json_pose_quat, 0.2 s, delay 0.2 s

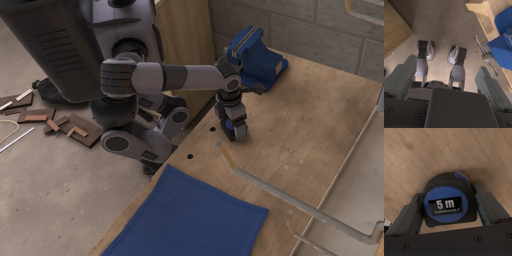R 316 -450 15, 1 -1 -100, 27 -96 1, 76. L 404 -3 204, 0 0 -100, 0 -100 0, 94. Camera 195 -1254 974, 0 66 -75, 98 -16 -14
{"right": {"position": [0.316, -0.450, 0.015], "rotation": [0.003, 0.990, 0.139, 0.005], "gripper": 0.076}, "left": {"position": [0.404, -0.003, 0.204], "rotation": [0.000, -1.000, 0.000, 0.000], "gripper": 0.094}}

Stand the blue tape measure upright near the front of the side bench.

{"right": {"position": [0.315, -0.450, 0.016], "rotation": [0.006, 0.991, 0.134, -0.003], "gripper": 0.094}}
